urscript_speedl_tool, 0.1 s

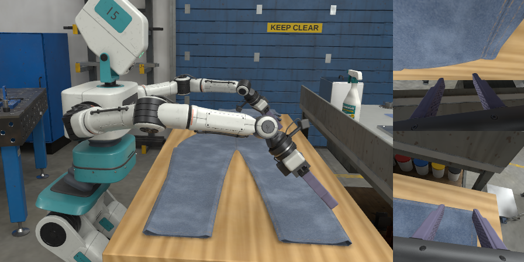R 358 422 900, 68 72 -14, -9 -10 -99, 65. L 398 427 1738, 67 73 15, -23 0 97, 65. Base. Camera 517, 0 26 97, 100 -1 0

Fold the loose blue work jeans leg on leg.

speedl(in_tool([0.005, 0.028, 0.034, 0.00, 0.19, 0.61]), a=5) # right
rq_move(125) # right
speedl(in_tool([-0.006, 0.002, 0.031, -0.17, -0.06, -0.09]), a=5) # left
rq_move(125) # left
set_base([0.000, 0.000, 0.00])
